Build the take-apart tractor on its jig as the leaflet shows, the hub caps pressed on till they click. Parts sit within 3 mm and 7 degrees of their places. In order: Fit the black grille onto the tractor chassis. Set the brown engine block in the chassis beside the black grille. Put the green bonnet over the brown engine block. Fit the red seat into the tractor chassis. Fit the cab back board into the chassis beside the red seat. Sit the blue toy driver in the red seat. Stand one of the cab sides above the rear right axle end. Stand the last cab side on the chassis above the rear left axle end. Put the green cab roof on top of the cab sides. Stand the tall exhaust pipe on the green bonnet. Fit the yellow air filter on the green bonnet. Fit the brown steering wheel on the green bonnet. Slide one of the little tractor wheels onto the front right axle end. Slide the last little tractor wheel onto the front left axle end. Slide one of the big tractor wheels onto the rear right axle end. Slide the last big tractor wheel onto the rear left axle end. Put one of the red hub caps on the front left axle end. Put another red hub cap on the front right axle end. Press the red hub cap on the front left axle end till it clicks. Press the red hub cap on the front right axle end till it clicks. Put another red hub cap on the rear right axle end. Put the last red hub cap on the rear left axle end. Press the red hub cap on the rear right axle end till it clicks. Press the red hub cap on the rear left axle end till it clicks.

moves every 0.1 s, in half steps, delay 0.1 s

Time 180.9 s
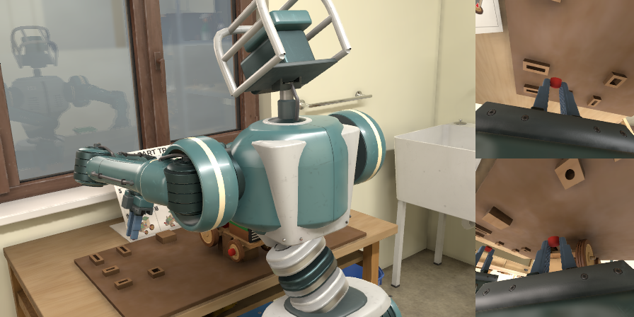C514 R478634614484580442592533521018e545571603 L420635575479597485559501419018e416564512

R513480520515476524500 L562500499520500470500e474506462
R513480518515474524500 L562500499522500469500
R516482515514474522500 L562500499522500469500
R518484514514474522500 L562500499522500469500
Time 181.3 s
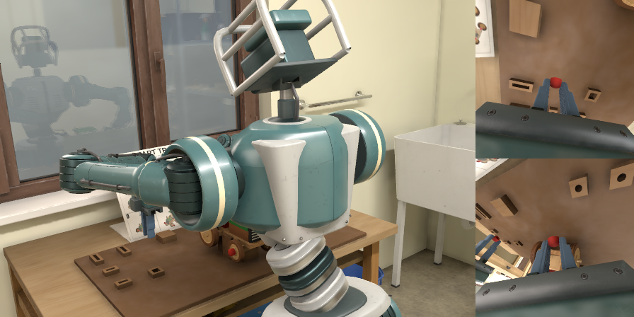C514 R480629619480583449579544542018e551567605 L433635575501600501559500419018e410566504

R520486513515476524500 L560500500520500470500
R523488511515474524500 L560500500520500470500
R525492507514474522500 L559500499522500469500
R528494504514476522500 L559500499522500469500e488530464
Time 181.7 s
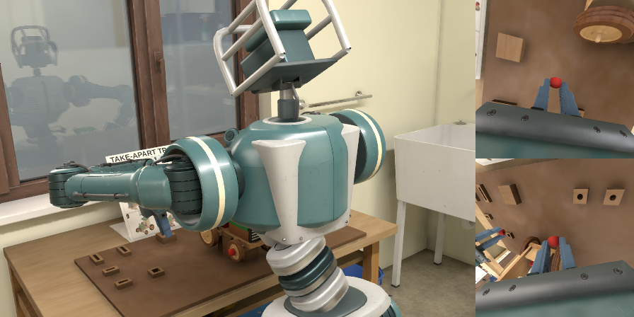C514 R485626622475585454561550561018e560566607 L446635575523596517559500419018e407571496

R531496502515476524500 L559502499522500469500e492528469
R533498501513474525500 L559504499522500469500
R532500499512474523500 L553506498519500471500
R532502496514474522500 L546510498518500474500
